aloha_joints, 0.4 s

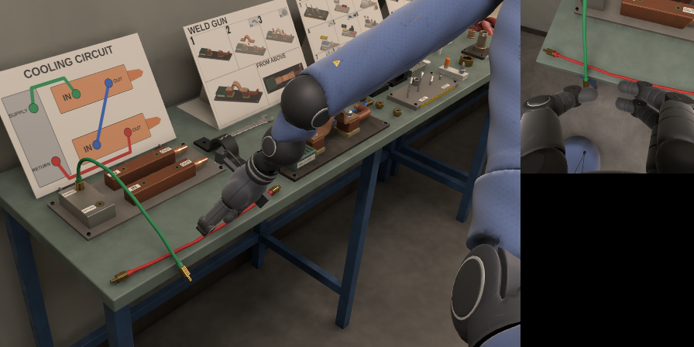R joints 13 127 -27 139 -41 -13 -114, 526 -597 95, 49 -18 -85, -42 -91 -4, 27, tips 0 -26 159, 15 25 160, -15 24 160. Torso joints 582. Base. Camera 362 337 856, 7 -83 -56, -99 -11 5
[0.229, 2.213, -0.469, 2.427, -0.720, -0.221, -1.982, 0.18, 0.000, -0.026, 0.159, 0.015, 0.025, 0.160, -0.015, 0.024, 0.160, 0.582, 0.000, 0.000, 0.000]

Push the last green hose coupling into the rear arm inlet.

[0.015, 2.128, -0.187, 2.430, -0.918, -0.301, -1.715, 0.18, 0.000, -0.025, 0.158, 0.015, 0.024, 0.160, -0.015, 0.024, 0.160, 0.583, 0.000, 0.000, 0.000]
